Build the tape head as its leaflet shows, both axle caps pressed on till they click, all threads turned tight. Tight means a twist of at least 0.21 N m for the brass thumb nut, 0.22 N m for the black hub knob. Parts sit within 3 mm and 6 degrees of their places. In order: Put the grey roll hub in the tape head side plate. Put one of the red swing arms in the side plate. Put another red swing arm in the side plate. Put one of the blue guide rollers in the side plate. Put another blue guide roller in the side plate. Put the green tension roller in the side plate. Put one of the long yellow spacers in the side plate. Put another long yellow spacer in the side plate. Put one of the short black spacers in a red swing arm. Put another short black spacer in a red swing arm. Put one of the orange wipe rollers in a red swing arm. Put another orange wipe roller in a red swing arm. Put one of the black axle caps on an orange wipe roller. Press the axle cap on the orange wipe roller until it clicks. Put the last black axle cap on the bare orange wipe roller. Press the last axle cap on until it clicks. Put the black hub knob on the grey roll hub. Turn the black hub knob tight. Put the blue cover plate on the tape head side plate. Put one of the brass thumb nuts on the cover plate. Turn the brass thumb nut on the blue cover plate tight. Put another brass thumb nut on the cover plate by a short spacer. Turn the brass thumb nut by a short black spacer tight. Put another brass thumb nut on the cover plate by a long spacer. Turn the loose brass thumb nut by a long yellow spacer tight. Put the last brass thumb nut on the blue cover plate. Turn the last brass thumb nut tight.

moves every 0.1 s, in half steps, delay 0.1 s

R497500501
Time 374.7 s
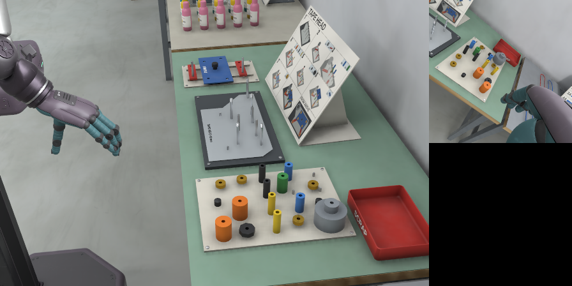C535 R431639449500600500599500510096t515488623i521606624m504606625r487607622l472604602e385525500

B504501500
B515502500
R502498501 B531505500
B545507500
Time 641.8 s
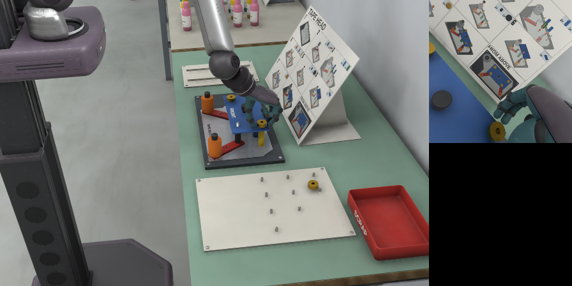C535 R526689543500600500592500540038t516520624i523574626m506573626r490540566l479540559e479558561

hold
hold
hold
Rt500512500i500487500m500487500
hold
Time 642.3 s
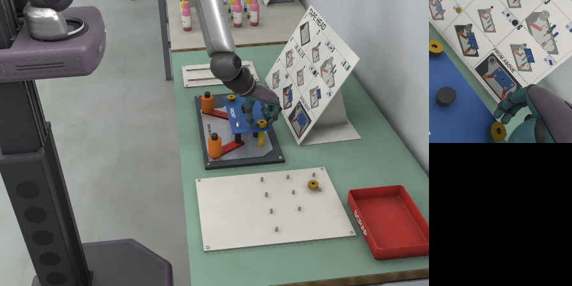C535 R525688543500600500590500544038t515520624i523574626m506573626r490540566l479540559e480558559

Rt500512500i500487500m500488500
R496500498t500501500i500498500m500500499
Rt501512496i499493497m499492496r500500499
Rt502523491i498488495m499486493r500500497l500500497
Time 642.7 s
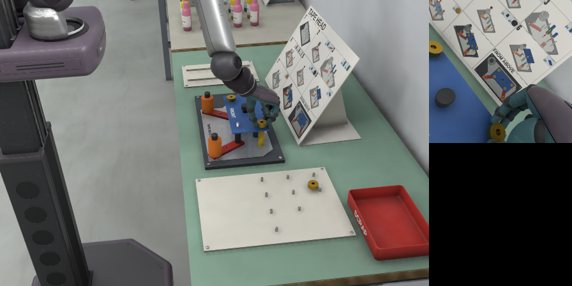C535 R526688544500600500590499544021t515528625i524563627m507565627r490540566l479540559e480558559

R496500498500522500500t503527489i498484494m499483492
R499498497500562500500t503529488i497483494m499481492r500500497
R499498497500602500500t502527489i497485494m499483492r500500497l501501498e462500591
R497498496500624500500t503529488i497485494m499482492l501501498
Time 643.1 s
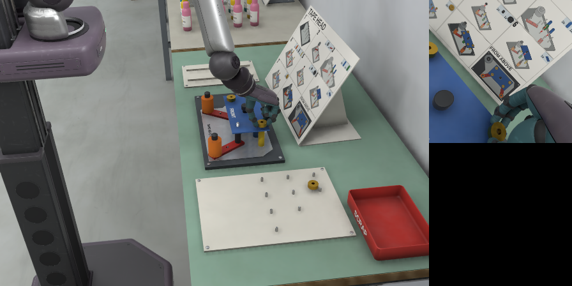C535 R525689544500600500594500533017t516531624i525562625m506565626r490540563l479540556e479558561

R496498495500632500500t503526490i497487495m499484493r500500497l500501498
R497498494498632499500t504529488i497486495m499483492r500500497l500500498
R494498494500632500500t505529488m499482492l500500498
R494498494500632500500i497487495r500501497l500501498e405602638
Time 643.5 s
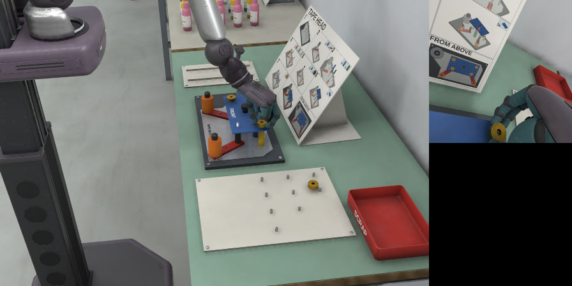C535 R526689544500600500592500462018t513530624i524561625m506565626r490540560l479541554e469561583

R495498497500610500500t509527489m499483493l500501498e426598599
R493498496497570501500
Rt513525490r500501499
Rt515524491m499482492
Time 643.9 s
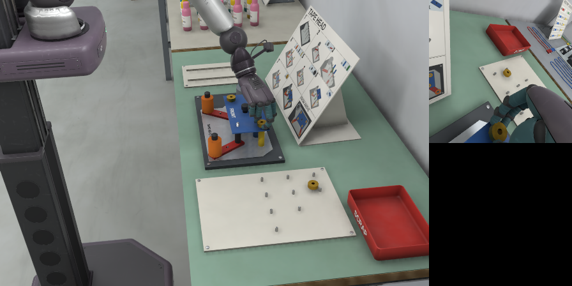C535 R526689544501600501551500414016t508532623i525560625m506565626r490541557l478542551e457575601

R490498493499504502500t516524491r499502499
Rt516524491
R492498493499508502500t516524491
R492498493499538502500t516524491
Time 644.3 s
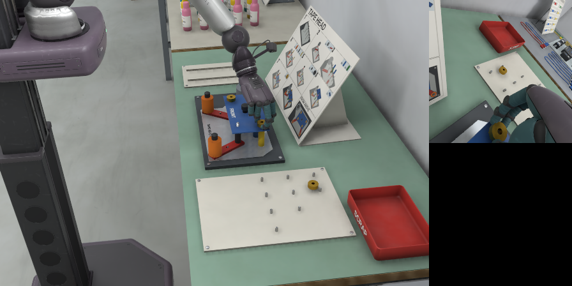C535 R526689544501600500548500412017t509531623i525561625m506565626r490542556l478542551e455576602

R492498493499564502500
R490498493499562502500
hold
hold
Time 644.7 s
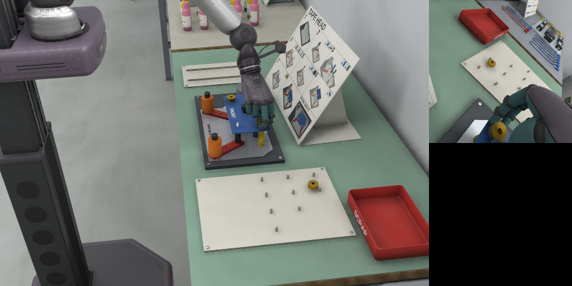C535 R527689544501600500524500403017t514532624i525561625m506566627r490543556l478542551e455582603

Rt502522491i496485494m500478490
R484498496501504503500t492514494i497488496m500481492
Rt491508497
Rt490507498m498485493
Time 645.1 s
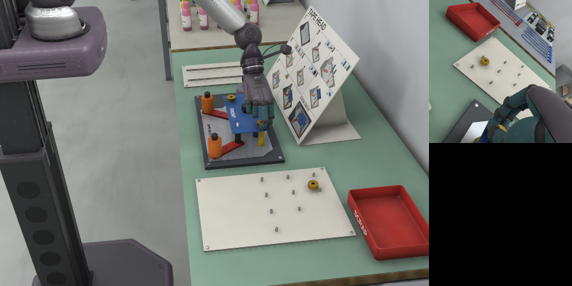C535 R527688543501600500518500402000t529548618i523558625m507563626r490543556l478542551e455583603

Rt491503499i498491496m499488494
R488498501t489488504i500504500m500500498r500499502l501499503
Rt490470506i501516500m500513499r500498505l501497505
Rt490466507i502521501m500514500r500498509l500498505
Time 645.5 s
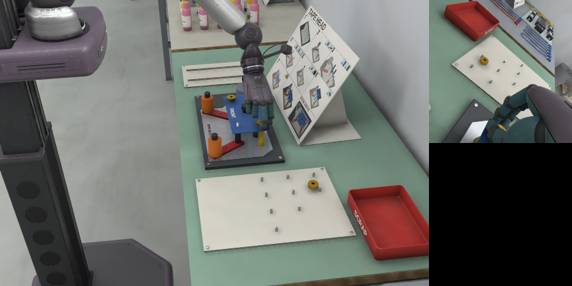C535 R527688543501600500517500401000t529548618i523561625m507564625r490542557l479541553e456583602

R490496501t488460506i500519500m500517500
R498492499t487472500i499510500m500509500l500500502
R506478494500494500500t494492500i499503500r500500502l501500502
R507468488500486500500t498502500
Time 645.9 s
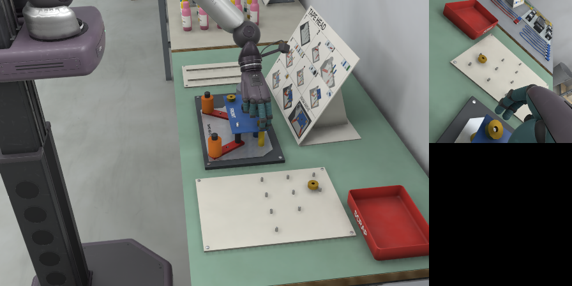C535 R525687544500600500517500401060t515507624i524581625m506581625r490540565l478539557e455582603

R511466479500474500500t501506500l500500502
R518474467500464500500t501504500
R525484457500456500500l500500501
R529492450500452500500
